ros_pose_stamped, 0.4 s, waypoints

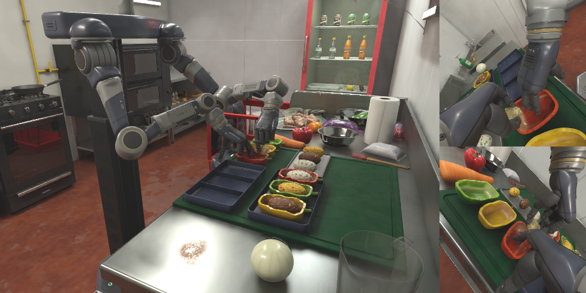R 466 51 920, 0 0 -100, 95 31 0, 96, tips 15 -12 123, 23 106 124, 6 103 126, -10 40 66, -21 39 60. L 559 69 970, 0 0 -100, -2 100 0, 10, tips 15 -30 124, 15 -64 125, 6 -45 63, -10 -43 56, -22 -42 50. Base. Camera 890 -904 1350, -43 83 -35, 89 46 -1
right_pose: {position: {x: 0.4665, y: 0.0509, z: 0.9205}, orientation: {x: 0.589, y: 0.808, z: 0.000, w: 0.003}}
right_gripper: {position: 0.0960}
right_thumb: {thumb_x: 0.0151, thumb_y: -0.0123, thumb_z: 0.1230}
right_index: {index_x: 0.0233, index_y: 0.1055, index_z: 0.1243}
right_middle: {middle_x: 0.0063, middle_y: 0.1027, middle_z: 0.1258}
right_ring: {ring_x: -0.0098, ring_y: 0.0398, ring_z: 0.0660}
right_little: {little_x: -0.0208, little_y: 0.0386, little_z: 0.0598}
left_pose: {position: {x: 0.5588, y: 0.0693, z: 0.9703}, orientation: {x: 0.009, y: -1.000, z: 0.002, w: 0.001}}
left_gripper: {position: 0.0096}
left_thumb: {thumb_x: 0.0151, thumb_y: -0.0299, thumb_z: 0.1238}
left_index: {index_x: 0.0154, index_y: -0.0641, index_z: 0.1248}
left_middle: {middle_x: 0.0065, middle_y: -0.0448, middle_z: 0.0631}
left_ring: {ring_x: -0.0101, ring_y: -0.0426, ring_z: 0.0558}
left_little: {little_x: -0.0220, little_y: -0.0419, little_z: 0.0505}
base: {forward: 0.0000, left: 0.0000, turn_left: 0.000}

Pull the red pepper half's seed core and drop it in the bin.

right_pose: {position: {x: 0.4665, y: 0.0511, z: 0.9216}, orientation: {x: 0.591, y: 0.807, z: -0.001, w: 0.002}}
right_thumb: {thumb_x: 0.0149, thumb_y: -0.0120, thumb_z: 0.1231}
right_index: {index_x: 0.0231, index_y: 0.1056, index_z: 0.1243}
right_middle: {middle_x: 0.0064, middle_y: 0.1067, middle_z: 0.1258}
right_ring: {ring_x: -0.0098, ring_y: 0.0399, ring_z: 0.0658}
right_little: {little_x: -0.0205, little_y: 0.0386, little_z: 0.0598}
left_pose: {position: {x: 0.5588, y: 0.0695, z: 0.9727}, orientation: {x: 0.010, y: -1.000, z: 0.000, w: -0.004}}
left_gripper: {position: 0.0000}
left_thumb: {thumb_x: 0.0161, thumb_y: -0.0429, thumb_z: 0.1198}
left_index: {index_x: 0.0174, index_y: -0.0512, index_z: 0.1208}
left_middle: {middle_x: 0.0065, middle_y: -0.0449, middle_z: 0.0631}
left_ring: {ring_x: -0.0106, ring_y: -0.0421, ring_z: 0.0565}
left_little: {little_x: -0.0216, little_y: -0.0420, little_z: 0.0503}
base: {forward: -0.0003, left: 0.0000, turn_left: 0.000}
